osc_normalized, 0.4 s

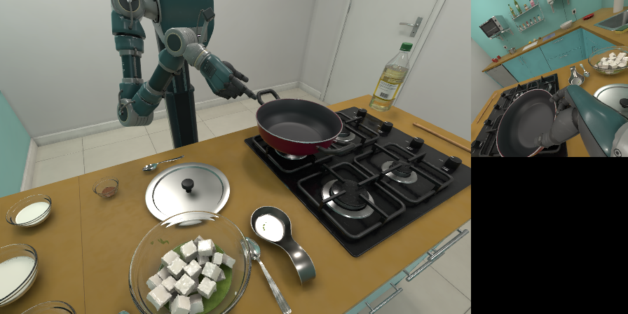R 467 57 231, 16 83 -53, 95 -27 -13, 53, tips 15 1 126, 15 94 127, 6 44 73, -10 40 65, -21 39 58. Camera 1027 -290 515, -67 37 -64, 47 88 2

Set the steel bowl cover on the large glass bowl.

[0.105, -0.367, -0.035, -0.134, 0.109, -0.410, -0.05, -0.001, -0.064, -0.014, 0.000, 0.063, -0.015, 0.002, -0.001, 0.015, 0.000, 0.005, 0.004, -0.002, 0.000, 0.014]
